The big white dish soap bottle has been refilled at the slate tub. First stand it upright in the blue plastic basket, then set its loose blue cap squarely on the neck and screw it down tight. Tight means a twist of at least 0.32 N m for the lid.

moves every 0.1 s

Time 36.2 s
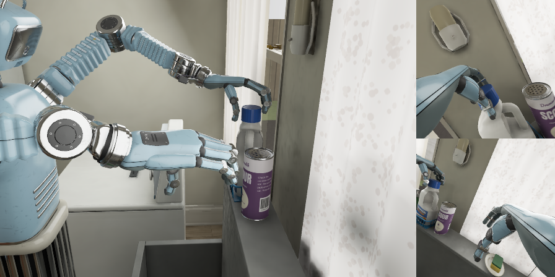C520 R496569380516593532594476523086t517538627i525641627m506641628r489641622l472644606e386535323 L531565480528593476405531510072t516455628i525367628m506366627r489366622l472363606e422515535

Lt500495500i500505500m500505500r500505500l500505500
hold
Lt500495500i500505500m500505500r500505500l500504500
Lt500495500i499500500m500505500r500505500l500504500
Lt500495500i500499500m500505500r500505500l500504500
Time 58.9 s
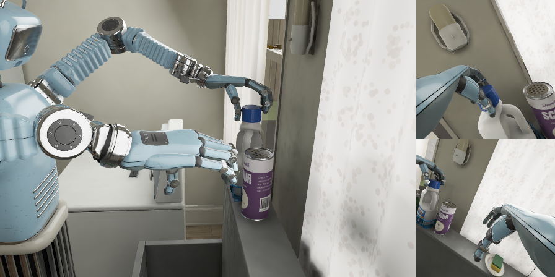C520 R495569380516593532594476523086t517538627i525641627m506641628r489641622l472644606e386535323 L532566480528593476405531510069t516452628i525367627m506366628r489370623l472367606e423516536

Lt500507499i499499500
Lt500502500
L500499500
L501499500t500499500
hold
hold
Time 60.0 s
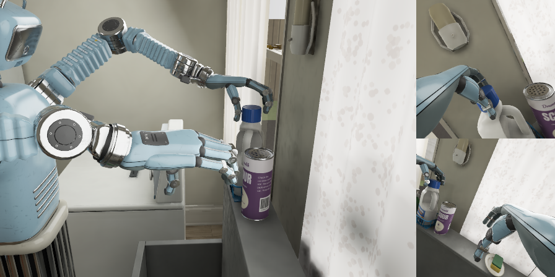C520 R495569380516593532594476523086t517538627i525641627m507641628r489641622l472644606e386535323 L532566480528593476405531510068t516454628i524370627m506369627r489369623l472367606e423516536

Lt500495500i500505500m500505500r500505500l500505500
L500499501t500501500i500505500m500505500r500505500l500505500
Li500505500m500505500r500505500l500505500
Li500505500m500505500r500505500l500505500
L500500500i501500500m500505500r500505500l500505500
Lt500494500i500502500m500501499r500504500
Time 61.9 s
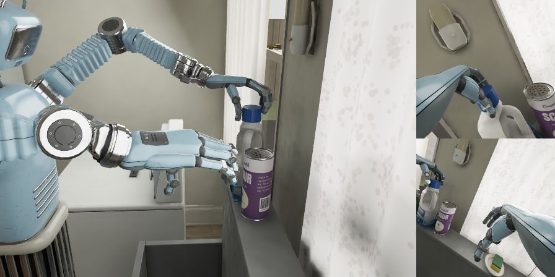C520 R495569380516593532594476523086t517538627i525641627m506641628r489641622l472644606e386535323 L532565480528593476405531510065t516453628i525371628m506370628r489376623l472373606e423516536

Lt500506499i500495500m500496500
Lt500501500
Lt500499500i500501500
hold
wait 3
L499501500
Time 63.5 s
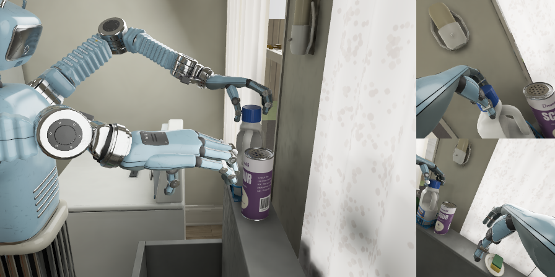C520 R495569380516593532594476523086t517538627i525641627m506641628r489641622l472644606e386535323 L532566480528593476405531510066t516453628i525371628m506371628r489371623l473368606e423517536

Lt500502500i500505500m500505500r500505500l500505500
Li500505500m500505500r500505500l500505500
Li500505500m500505500r500505500l500505500
Li500505500m500500499r500505500l500505500
Lt500499500i500501500m500500499r500505500
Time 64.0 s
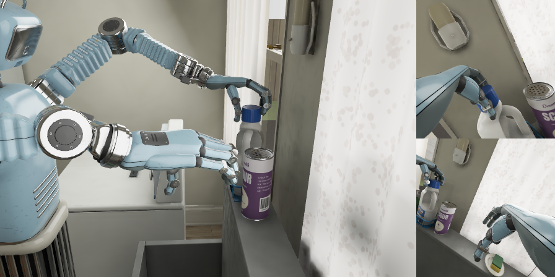C520 R496569380516593532594476523086t517538627i525641627m506641628r489641622l472644606e386535323 L532566480528593476405531510062t516455628i525378628m506376628r489378623l472377606e423516536

Lt500492501i499504500m500502500r500503500
Lt501485500i499508499m500505499
Lt501484500i499511499m500506500
Lt501486499i499513498m500508499r500501500l500501500
Lt500486499i499514498m500510499r500503500l500503500
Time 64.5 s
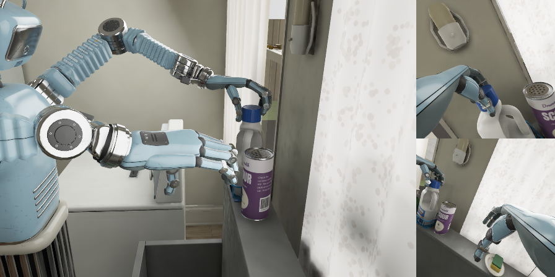C520 R495569380516593532594476523086t517538627i525641627m506641628r489641622l472644606e386535323 L532566480528593476405531510056t516449628i525378627m506376627r489381623l472378606e423517536

L500499500500499500500
Li499514499
Lr500503499
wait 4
L499499501
hold
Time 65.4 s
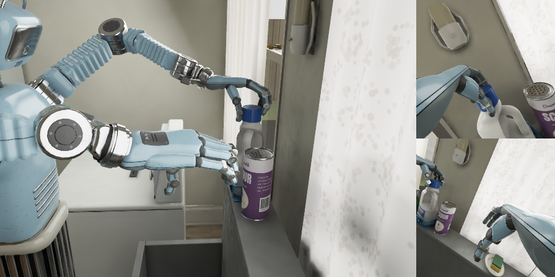C520 R496569380516593532594476523086t517538627i525641627m506641628r489641622l472644606e386535323 L532566480528593476405531509056t516449628i525378628m506376627r489383622l472381606e423517536

hold
Lt501489500i499511499m500508499r500502500
Lt500496500i499504500m500503500r500501500
Lt500501500i500499500m500499500r500499500l500499500
Lt500503500i500497500m500497500r500497500l500497500
Lt500504500i500495500m500495500r500495500l500494500
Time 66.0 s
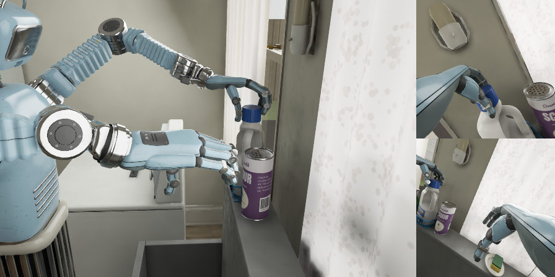C520 R495569380516593532594476523086t517538627i525641627m506641628r489641622l472644606e386535323 L532566480528593476405531509061t516452628i525375628m506374627r489381622l472379606e423517536

Lt500507500i500489500m500491500r500483500l500485500
Lt500507500m500493500r500485500l501489500
Lt500502500i500495500
Lt500498500r500498500l500496500
hold
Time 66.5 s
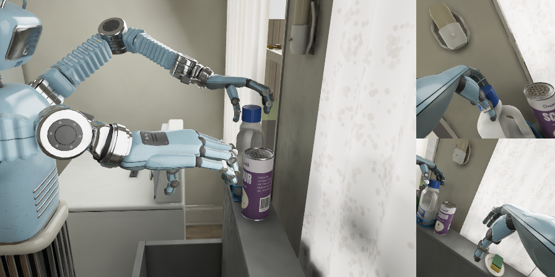C520 R495569380516593532594476523086t517538627i525641627m506641628r489641622l472644606e386535323 L532566480528593476405531509074t516457628i525366628m506366627r489366622l473365606e423517536

hold
Lm500501500
hold
Lt500497500i499504500m500505500r500504500l500504500
Lr500505500
Lt500497500i500504500m500505500r500505500l500504500
Lt500497500i500504500m500505500r500505500l500504500
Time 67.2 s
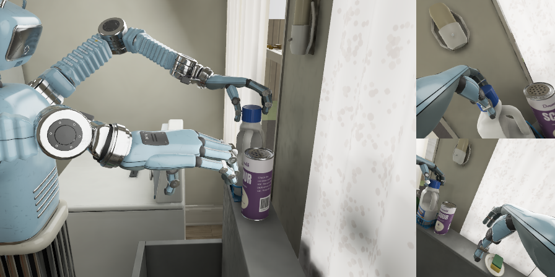C520 R495569380516593532594476523086t517538627i525641627m506641628r489641622l472644606e386535323 L532566480528593476405531509065t516453628i525370628m506372627r489371623l472368607e423517536

Lt500497500i500504500m500505500r500505500l500504500
Lt500502500i500504500m500505500r500505500l500504500
Li500504500m501500500r500505500l500504500
Li500504500m500499500r500505500l500504500
Li500504500r500505500l500504500
Lt500501500i500500499r500501500l500503500
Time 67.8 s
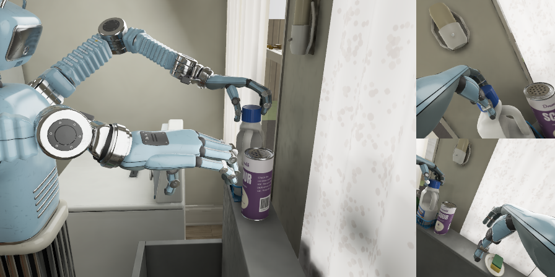C520 R496569380516593532594476523086t517538627i525641627m506641628r489641622l472644606e386535323 L532566480528593476405531509063t516454628i525377628m506374628r489380623l472375606e423517536

Lt500496500i500503499m500502499
Lt501489500i499507499m500505499r500499500
Lt501483500i499511499m500507499
Li499511500
Lt500485499i499514499m500509499r500503500l500504500
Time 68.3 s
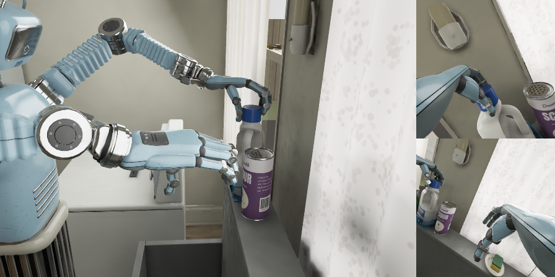C520 R495569380516593532594476523086t517538627i525641627m506641628r489641622l472644606e386535323 L532566480528593476405531509056t516448628i525377627m506375627r489380623l472377606e423517536

Li499515499
hold
Lt500486500r500503500
hold
Lt500489500i499512499m500508500
Lt500496500i500504500m500503500r500500499
Lt500501500i500499500m500499500r500498500l500499500
Lt500503500i500496500m500496500r500496500l500497500
Lt500504500i500495500m500495500r500494500l500494500
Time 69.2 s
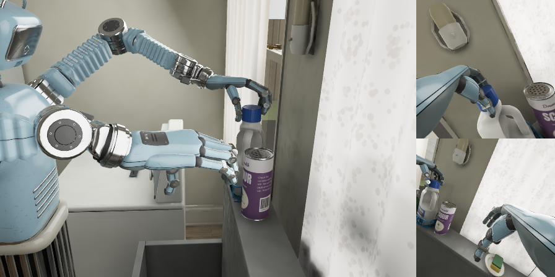C520 R495569380516593532594476523086t517538627i525641627m506641628r489641622l472644606e386535323 L532566480528593476405531509061t516451628i525375627m506373627r489380623l472379607e423517536

Lt500507499i500490500m500492500r500485500l500485500
Lt500507499i500492500m500494500
Lt500503499i500496500m500497500l500491499
Lt500499500l500497499
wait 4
Lt500495500i500505500m500505500r500505500l500505500
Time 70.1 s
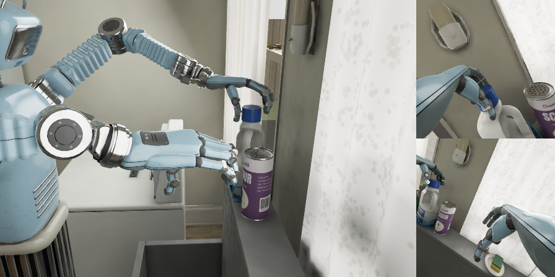C520 R495569380516593532594476523086t517538627i525641627m507641628r489641622l472644606e386535323 L532566480528593476405531509072t516456628i525367628m506367627r489366623l472364606e423517536

hold
Lt500495500i500505500m500505500r500505500l500505500
L500500500t500501500i500505500m500505500r500505500l500505500
Li500505500m500505500r500505500l500505500
Li500505500m500505500r500505500l500505500
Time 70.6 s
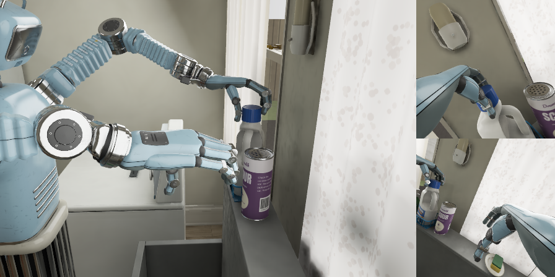C520 R495569380516593532594476523086t517538627i525641627m506641628r489641622l472644606e386535323 L532566480528593476405531509062t516453628i525375628m506375627r489375623l472373606e423517536

Li500505500m500499500r500505500l500505500
Li500501500r500505500l500506500
Lt500494501i500503500m500502500l500503500
Lt501487501i499507500m500506500
Lt501482500i499511499m500508499
